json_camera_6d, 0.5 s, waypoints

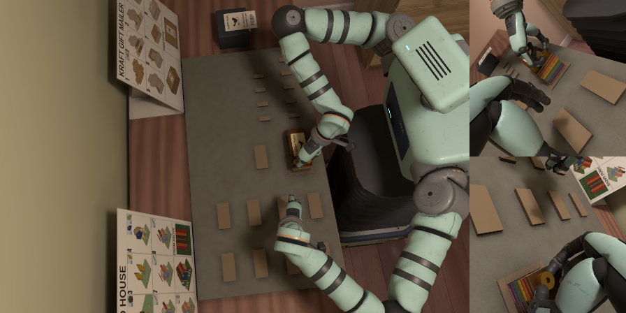R 226 15 1245, 14 31 94, -84 54 -5, 6, tips 14 26 90, 15 52 92, 6 37 54. L 165 174 1140, 5 35 93, -10 93 -35, 71, tips 13 2 104, 18 -81 105, 3 -81 105. Base. Camera 1248, -5 -35 -93
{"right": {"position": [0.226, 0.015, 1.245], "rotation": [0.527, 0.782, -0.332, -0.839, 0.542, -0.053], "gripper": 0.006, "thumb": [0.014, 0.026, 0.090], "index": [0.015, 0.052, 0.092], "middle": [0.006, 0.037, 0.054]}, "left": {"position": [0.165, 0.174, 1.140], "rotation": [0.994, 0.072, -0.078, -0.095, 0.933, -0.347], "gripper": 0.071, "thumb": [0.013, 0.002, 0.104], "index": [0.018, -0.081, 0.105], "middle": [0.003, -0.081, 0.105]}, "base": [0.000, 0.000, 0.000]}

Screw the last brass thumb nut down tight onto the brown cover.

{"right": {"position": [0.226, 0.015, 1.244], "rotation": [0.388, 0.855, -0.345, -0.911, 0.412, -0.005], "gripper": 0.000, "thumb": [0.015, 0.032, 0.088], "index": [0.015, 0.045, 0.089], "middle": [0.006, 0.037, 0.053]}, "left": {"position": [0.165, 0.174, 1.140], "rotation": [0.993, 0.086, -0.083, -0.110, 0.933, -0.342], "gripper": 0.071, "thumb": [0.013, 0.003, 0.104], "index": [0.018, -0.081, 0.105], "middle": [0.003, -0.081, 0.105]}, "base": [0.000, 0.000, 0.000]}
